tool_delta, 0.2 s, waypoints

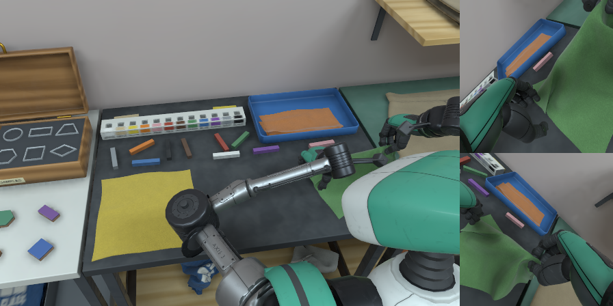R 417 667 666, -1 100 0, -28 -1 96, 0, tips 21 45 121, 23 58 125, 5 44 124, -13 47 121, -28 49 109. L 243 745 635, 0 100 4, 5 4 -100, 43, tips 15 -20 124, 21 -77 125, 4 -80 125, -12 -79 122, -27 -81 109. Base. Camera 1593, 1 72 70, 100 -1 0

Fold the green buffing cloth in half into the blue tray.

R500500502t500525486i496482492m500493495r500502500l500500500 L510496500499500496493t500499500i500502499m500502499l500500500
